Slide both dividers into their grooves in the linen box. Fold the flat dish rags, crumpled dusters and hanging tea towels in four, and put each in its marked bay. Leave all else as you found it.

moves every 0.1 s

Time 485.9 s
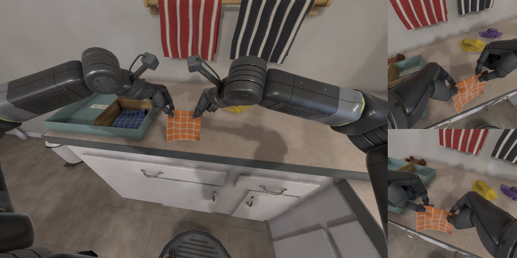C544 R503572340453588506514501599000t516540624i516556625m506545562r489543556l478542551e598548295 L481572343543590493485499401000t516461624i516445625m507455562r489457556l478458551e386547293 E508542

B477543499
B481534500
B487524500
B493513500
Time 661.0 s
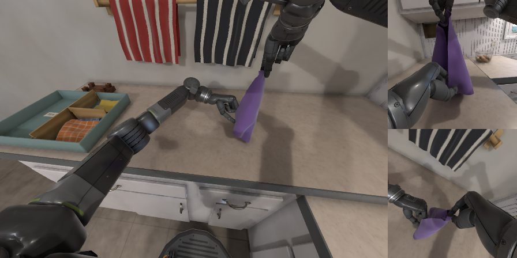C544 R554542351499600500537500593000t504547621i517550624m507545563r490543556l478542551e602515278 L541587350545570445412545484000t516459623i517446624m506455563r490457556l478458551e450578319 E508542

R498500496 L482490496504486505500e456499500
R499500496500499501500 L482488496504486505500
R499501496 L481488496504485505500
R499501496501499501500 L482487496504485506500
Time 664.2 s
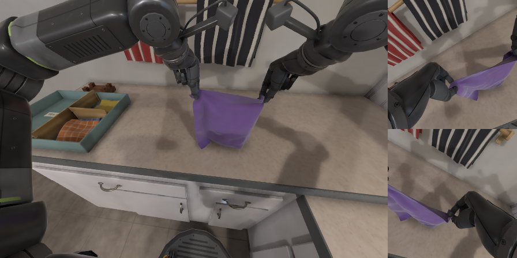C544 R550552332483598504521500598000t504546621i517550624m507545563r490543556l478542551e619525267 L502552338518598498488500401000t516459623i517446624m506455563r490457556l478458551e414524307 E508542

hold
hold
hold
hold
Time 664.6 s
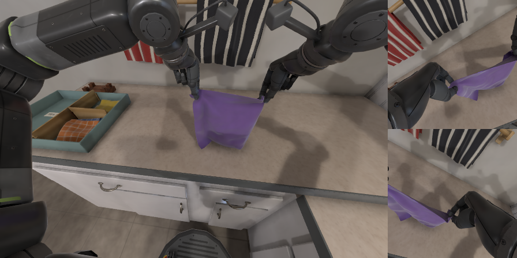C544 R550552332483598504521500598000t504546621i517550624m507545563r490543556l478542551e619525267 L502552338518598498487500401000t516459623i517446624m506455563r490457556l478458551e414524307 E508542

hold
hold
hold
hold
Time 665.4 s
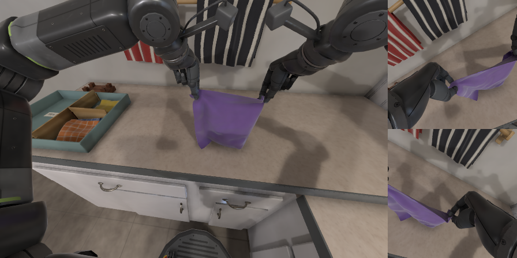C544 R550552332483598504521500598000t504546621i517550624m507545563r490543556l478542551e619525267 L502552338518598498487500401000t516459623i517446624m506455563r490457556l478458551e414524307 E508542

hold
hold
hold
hold
R499497495500501500500 L499497495499500500500
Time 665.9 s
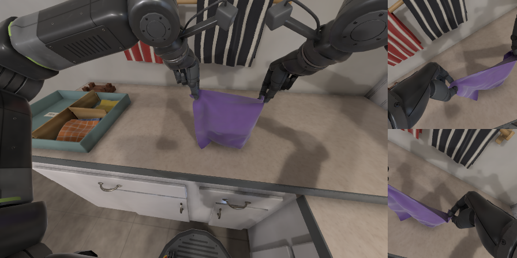C544 R550552332483598504521500598000t504546621i517550624m507545563r490543556l478542551e619525267 L502552338518598498487500401000t516459623i517446624m506455563r490457556l478458551e414524307 E508542

R499496492498503501500 L498496492498500500500
R498494487496506502500 L498494487497500500500
R498492485495508502500 L497492484496500500500
R497491482494508502500 L497491482496500500500
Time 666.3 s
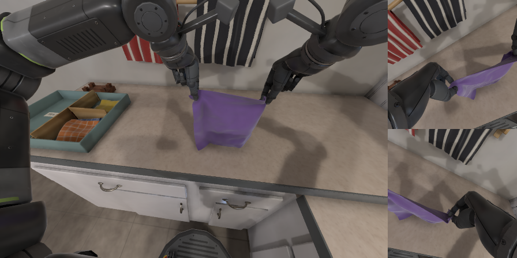C544 R549551329481598501526504596000t504547621i517550624m507545563r490543556l478542551e618523266 L502551335518598495487497401000t516459623i517446624m506455563r490457556l478458551e413523307 E508542

R497492481494509503500 L497492481496500500500
R498493480493510503500 L497493480495500500500
R498493480493510503500 L497493480495500500500e498493495
R498494480493509502500 L497494480495500500500
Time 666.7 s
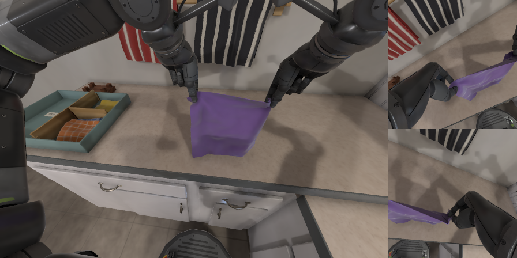C544 R549548321477597495539514591000t504546621i517550624m507545563r490543556l478542551e617520265 L501548327518598488488490401000t516459623i517446624m506455563r490457556l478458551e413521305 E508542

R497495480493509502500e495489496 L497495481496500500500
R497496481493510501500 L497496481496500500500
R497497481493510501500 L497497481496500499500
R497498481493510501500 L497498480496500499500
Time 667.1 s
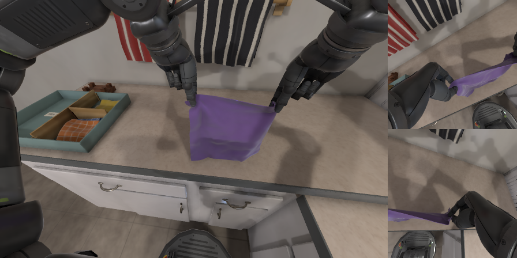C544 R548547314474596490549522585000t504546621i517550624m507545563r490543556l478542551e616517264 L500546320518597484488486402000t516459623i517446624m506455563r490457556l478458551e412519304 E508542

R497499481493509501500 L497499481495500500500
R498499481493510501500 L497499481495500500500
R498500481493510501500 L497499481496500500500
R498500481493510501500e497489493 L497500481496500500500
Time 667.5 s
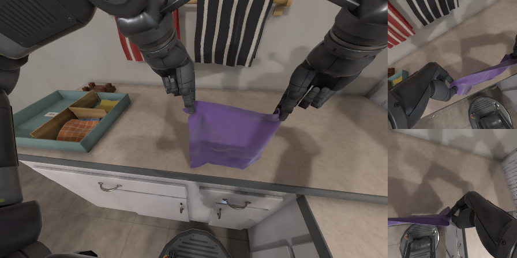C544 R547547306470594485560531574000t505546621i517550624m507545563r490543556l478542551e615515263 L499546312519596478488480403000t516459623i517446624m506455563r490457556l478458551e411519303 E508542

R497500481493509500500e496485489 L497500481496500500500
R497500481493510500500e496487490 L497500482496499499500
R498501481493510500500e497492494 L497500481496499499500
R498501482493510501500 L497501482496500500500
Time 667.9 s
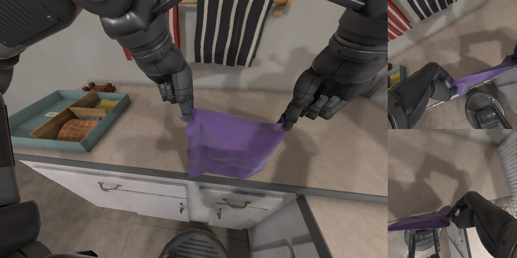C544 R546547299467593481569537562000t505546621i517550624m507545563r490543556l478542551e614510260 L498547305520594473488475404000t516459623i517446624m506455563r490457556l478458551e410518303 E508542

R498501483493510501500 L498501482496500500500
R498502483493509500500 L498502483497500500500
R499502484494508500500 L498502484497500500500
R498502487495507500500 L497502487497500500500
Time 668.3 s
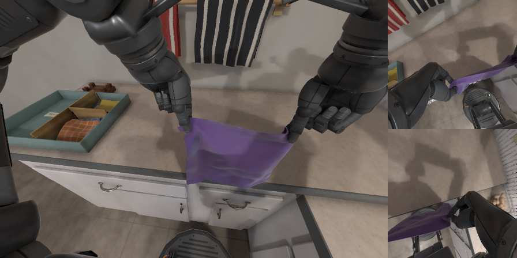C544 R545548292464590477576543549000t505546621i517550624m507545563r490543556l478542551e613509259 L497548298520593469488471405000t516459623i517446624m506455563r490457556l478458551e410517302 E508542

R499501491496505500500 L498501490
R499500495498503500500 L499500495
R499500498499501500500
R500500499
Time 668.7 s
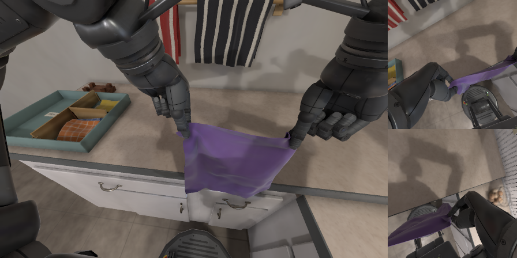C544 R545548290463590476578544544000t505546621i517550624m507545563r490543556l478542551e613508259 L497548296520592467488469406000t516459623i517446624m506455563r490457556l478458551e410517302 E508542

hold
hold
hold
R499499500
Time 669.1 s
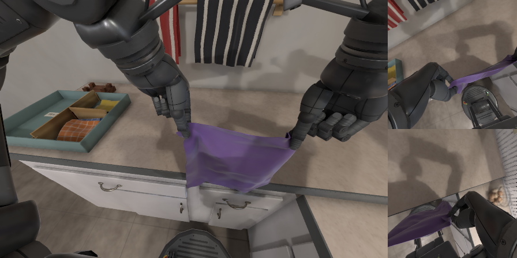C544 R545549289463590475578544544000t505546621i517550624m507545563r490543556l478542551e613508259 L497548296520592467488469406000t516459623i517446624m506455563r490457556l478458551e410517302 E508542

R499499501 L500500500
hold
hold
hold
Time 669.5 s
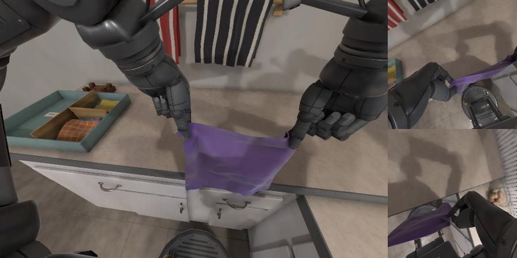C544 R545548290463590475578544544000t505546621i517550624m507545563r490543556l478542551e613508259 L497548296520592467488469406000t516459623i517446624m506455563r490457556l478458551e410517302 E508542

hold
L500499500
hold
hold
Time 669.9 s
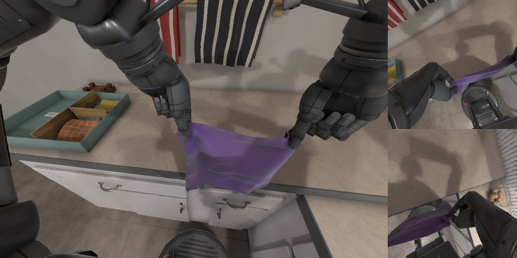C544 R545548290463590475578544544000t505546621i517550624m507545563r490543556l478542551e613508259 L497548296520592467488469406000t516459623i517446624m506455563r490457556l478458551e410517302 E508542

hold
hold
hold
hold
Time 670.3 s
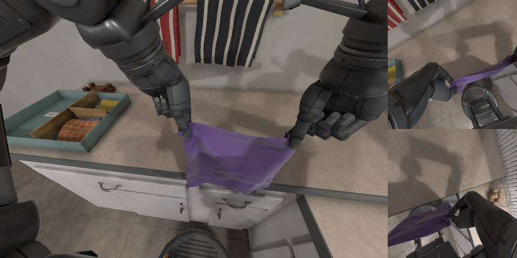C544 R545548290463590475578544544000t505546621i517550624m507545563r490543556l478542551e613508259 L497548296520592467488469406000t516459623i517446624m506455563r490457556l478458551e410517302 E508542

hold
hold
hold
hold
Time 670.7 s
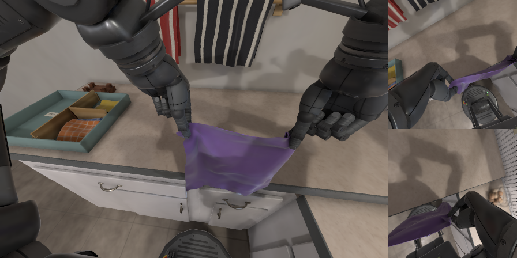C544 R545548290463590475578544544000t505546621i517550624m507545563r490543556l478542551e613508259 L497548296520592467488469406000t516459623i517446624m506455563r490457556l478458551e410517302 E508542

hold
R500504500 L500504500
R500508500 L500509500499500500500
R500514500499500500500 L500514500
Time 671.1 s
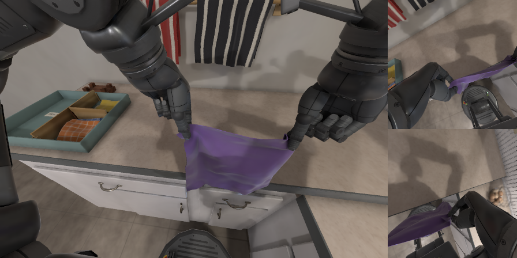C544 R545550290463590475578544544000t505546621i517550624m507545563r490543556l478542551e613509259 L497550296520592467488469406000t516459623i517446624m506455563r490457556l478458551e410518302 E508542

R500517500 L500517500499500500500e496505501
R500521500498500500500 L500521501499500499500
R500522501 L499522501498500500500
R500523501498500501500 L499523501
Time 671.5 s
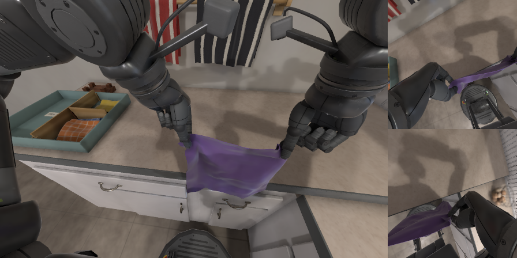C544 R545557290463589474578545543000t505546621i517550624m507545563r490543556l478542551e614512261 L497556296520592466488467406000t516459623i517446624m506455563r490457556l478458551e408521303 E508542

R500523501 L500523501499500500500
R501523501499501500500e503507504 L500524501499500500500
R501523501499501500500e502506504 L500523501499500500500
R500522501499500500500e502507505 L500523501498500500500
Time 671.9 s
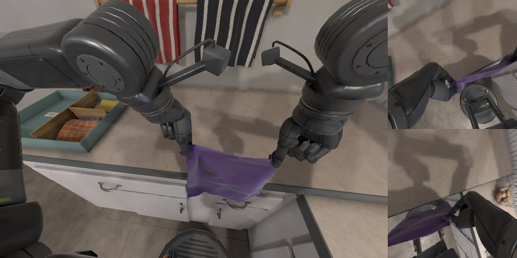C544 R545567290462588472578547542000t505546621i517550624m507545563r490543556l478542551e615515263 L497567296520591463488465407000t516459623i517446624m506455563r490457556l478458551e408526305 E508542

R500523501498500500500e502508506 L500523502
R500523503 L500523502498500500500
R500523504498500500500 L500523503
R500523504 L500523505499500500500
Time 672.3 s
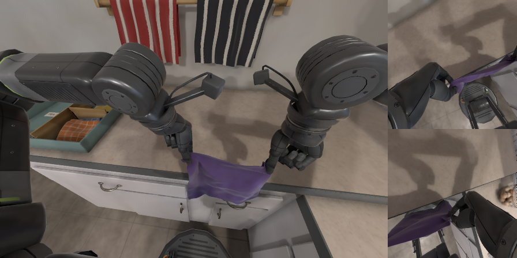C544 R545576291462588470578548541000t505546621i517550624m507545563r490543556l478542551e616518266 L498576297520590461488463408000t516459623i517446624m506455563r490457556l478458551e407531307 E508542

R501524505499500500500 L500524505499500500500
R501523506499500500500 L500523506499500500500
R501522507 L501522507499500500500
R501520508499500500500 L501520508499500500500
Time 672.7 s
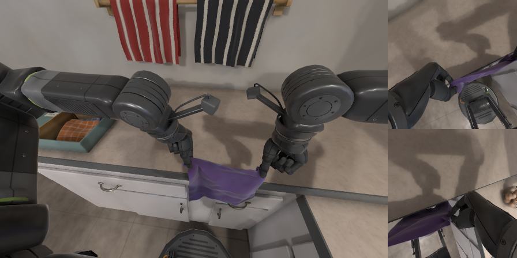C544 R545585294462587468578549540000t505546621i517550624m507545563r490543556l478542551e616523269 L498585300520589460488462408000t516459623i517446624m506455563r490457556l478458551e407536309 E508542

R501519509 L501520509
R501520512 L501519512
R502519514 L502519514
R502517517 L502517517
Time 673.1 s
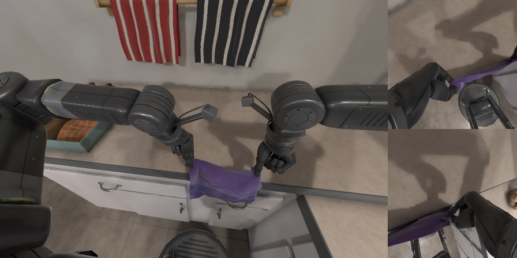C544 R546593298462587468578549540000t505546621i517550624m507545563r490543556l478542551e616527273 L498593304519589459488461409000t516459623i517446624m506455563r490457556l478458551e407542310 E508542

R503514519 L502515519e501508502
R502509520 L502509520e500504501
R502505520 L502505520
R502502521502500500500e496500505 L503501520501500500500
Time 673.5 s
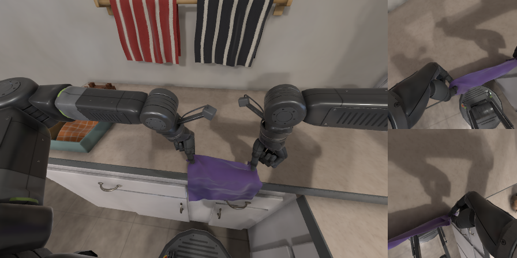C544 R547598306462587468578549540000t505546621i517550624m507545563r490543556l478542551e614529276 L499598312519589459488461409000t516459623i517446624m506455563r490457556l478458551e407544311 E508542

R503500521503500500500e496499504 L503500521502500500500
R503499522503500500500e496499504 L503500523503500499500
R503499523503500499500 L502500523504500499500
R503500524503500499500 L502500523
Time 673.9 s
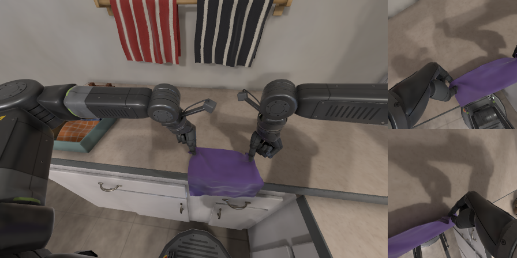C544 R548598315462588470578548541000t505546621i517550624m507545563r490543556l478542551e612529278 L500598321520590462488464408000t516459623i517446624m506455563r490457556l478458551e408545312 E508542

R503499523 L503499523503500500500
R503499523502501500500 L503499523
R503499522 L503498523
R503499522 L503498522
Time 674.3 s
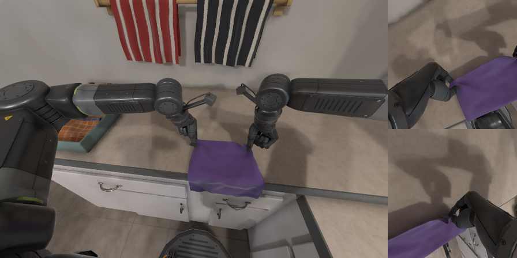C544 R549598324462588472578546542000t505546621i517550624m507545563r490543556l478542551e610531280 L502598330520591464488466407000t516459623i517446624m506455563r490457556l478458551e410546313 E508542

R503498523 L503498523
R502498523 L503499523
R502498523 L503499523
R503498522e490500508 L503498522e509499502
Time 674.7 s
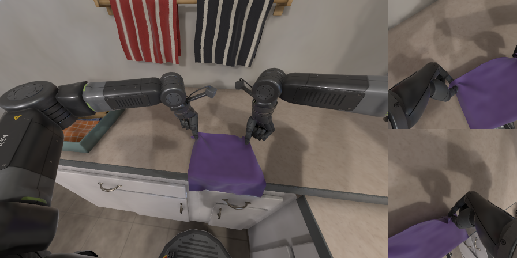C544 R550598333462588472578546542000t505546621i517550624m507545563r490543556l478542551e607532284 L503598339520591464488466407000t516459623i517446624m506455563r490457556l478458551e413547314 E508542

R503498523 L502498522e508497503
R503498522 L502498522
R502499522 L503498523
R503498523 L503498523
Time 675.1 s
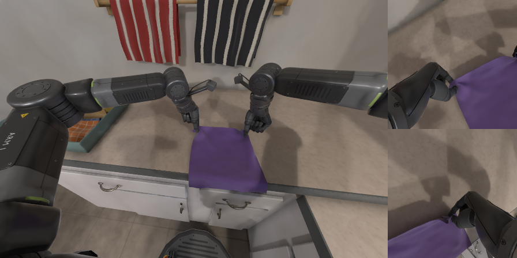C544 R552598343462588473578546542000t505546621i517550624m507545563r490543556l478542551e603532287 L504598349520591464488466407000t516459623i517446624m506455563r490457556l478458551e416547315 E508542

R503499523 L503499523
R503499522 L503499522
R502499522 L503499522
R503498522 L503499522
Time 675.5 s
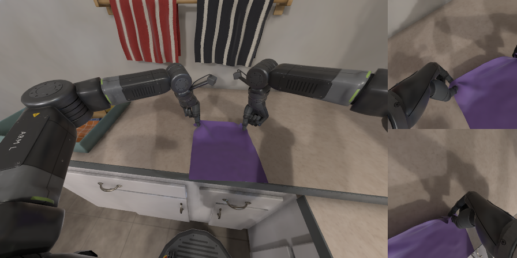C544 R553598352462588472578546542000t505546621i517550624m507545563r490543556l478542551e599534291 L505598358520591464488466407000t516459623i517446624m506455563r490457556l478458551e421548317 E508542

R503498523 L502499523
R503499521 L503499521
R502499519e484503510 L502499519
R501499515e486502508 L502499515
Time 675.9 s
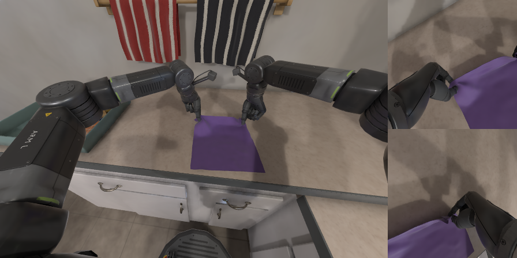C544 R554598360462588472578547542000t505546621i517550624m507545563r490543556l478542551e593536294 L506598366519591464488465407000t516459623i517446624m506455563r490457556l478458551e426549318 E508542

R501498511e489503507 L501498511
R500499506e492502505 L501498506
hold
L500499499
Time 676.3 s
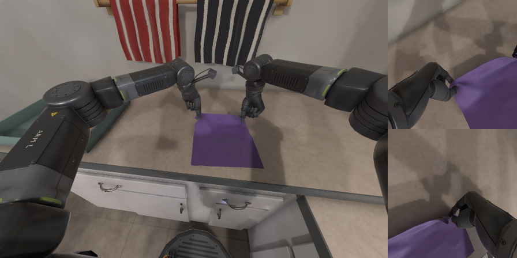C544 R554598364462588473578546542000t505546621i517550624m507545563r490543556l478542551e590537296 L507598370520591464488466407000t516459623i517446624m506455563r490457556l478458551e428549319 E508542

hold
hold
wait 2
R501499498
hold
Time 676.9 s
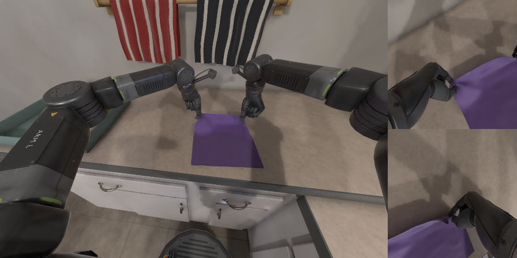C544 R554598364462588473578546542000t505546621i517550624m507545563r490543556l478542551e590537296 L507598370520591464488466407000t516459623i517446624m506455563r490457556l478458551e428549319 E508542

hold
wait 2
R500500499 L500500499
R500502499500499499500 L500502499
R500505499501499498500 L500505500
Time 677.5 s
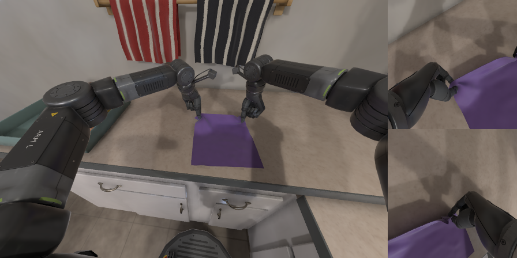C544 R554598364463589473578546542000t505546621i517550624m507545563r490543556l478542551e591537296 L507598370520591464488466407000t516459623i517446624m506455563r490457556l478458551e428550319 E508542

R500507500501499498500 L499508500500499500500
R500508500501499498500 L499509500
R500509500501499497500 L499509500
R500509499501499497500 L500508500
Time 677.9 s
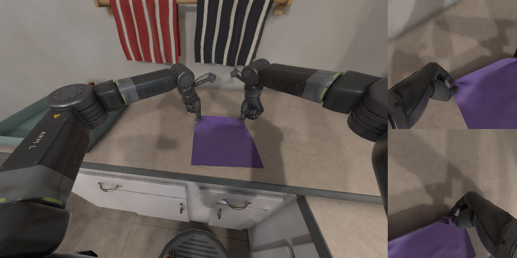C544 R555602364466590473579543544000t505546621i517550624m507545563r490543556l478542551e590538296 L507602370520591464489466407000t516459623i517446624m506455563r490457556l478458551e428551319 E508542

R500508499501499497500 L500508500
R500506499501499498500 L500506499
R500504499 L500504499
R500502499 L499502499
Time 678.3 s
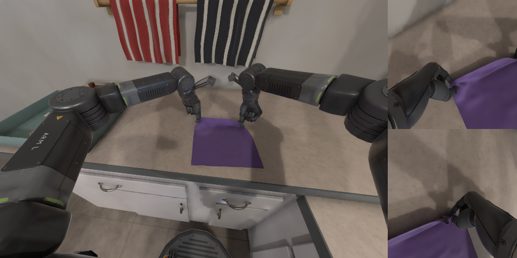C544 R555605364469591474580540545000t505546621i517550624m507545563r490543556l478542551e590539297 L507605370520591464489466407000t516459623i517446624m506455563r490457556l478458551e428553319 E508542

hold
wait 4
L500498499
L500498498
hold
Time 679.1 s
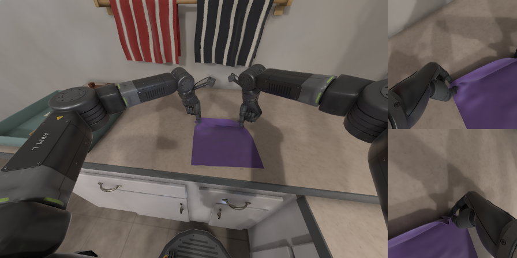C544 R555605364469591474580540545000t505546621i517550624m507545563r490543556l478542551e590539297 L506605370520591464489466407000t516459623i517446624m506455563r490457556l478458551e428553319 E508542

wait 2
Rt511503500i500496499m500500501 Lt501487495i503513495
Rt511498501i500501500m500498503r500498504l500500502 L500499500
R500499500t511490503i499508502m500499506r501496506l501497505 Lt500491497i501509497m500500502r500501502l500501501e503497501
Rt510489503i498510502m499499510r500498505l501497507 Lt498500500i498500500m500501506r500501504l501501503
